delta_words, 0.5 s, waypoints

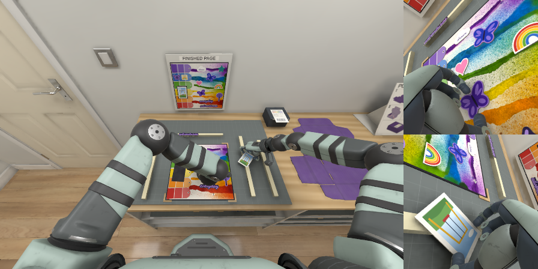R 243 650 399, 2 100 -2, -78 3 63, 30, tips 13 10 92, 13 68 91, 5 37 53, -8 36 47. L 8 665 301, 3 100 -6, 35 -7 -93, 22, tips 13 -16 90, 14 -63 92, 5 -38 53, -8 -36 47. Base. Head 0 50. Camera 682, 0 77 64, 100 0 0

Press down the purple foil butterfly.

R left 2 up 1 near 1 ccw 1 close 15t499510498i502489497m500500500r500501499 L right 4 down 8 near 10 tipnear 2 tipright 1 close 1t500500500i500501500m500501508r500502508 B500500500
